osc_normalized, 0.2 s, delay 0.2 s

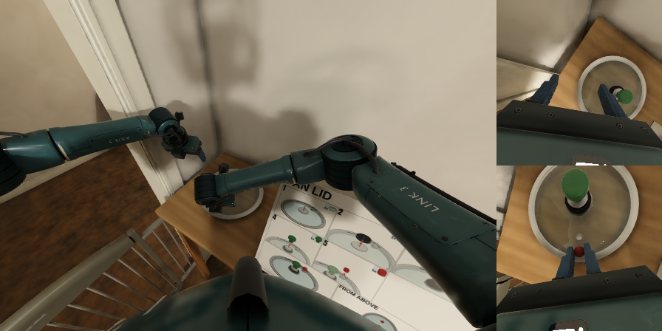R 475 91 930, 46 -2 -89, -5 -100 0, 19. L 612 208 1023, 42 -6 -90, -18 -98 -2, 75. Base. Head 0 42. Camera 113 0 1430, 74 0 -67, 0 -100 0

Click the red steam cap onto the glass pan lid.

[0.024, -0.003, -0.004, 0.000, 0.000, -0.007, 1.00, 0.000, 0.000, 0.000, 0.000, 0.000, 0.000, -0.36, 0.000, 0.000, 0.000, 0.000, 0.000]
